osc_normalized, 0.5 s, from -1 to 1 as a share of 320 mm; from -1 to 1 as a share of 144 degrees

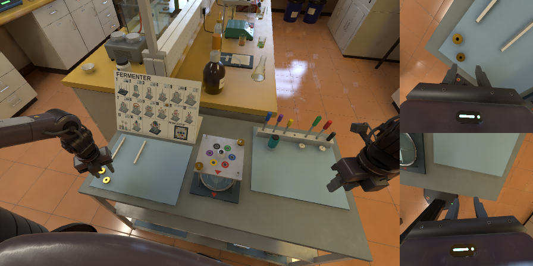R 430 -278 272, 0 0 -100, 36 -93 0, 34. L 340 481 89, 0 0 -100, 67 -74 0, 44. Base. Camera 127 24 751, 60 18 -78, 29 -96 0

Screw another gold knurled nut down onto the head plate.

[0.001, 0.001, 0.000, 0.000, 0.000, 0.000, 0.37, -0.022, 0.053, -0.074, 0.001, 0.002, 0.046, 0.20, 0.000, 0.000, 0.000]
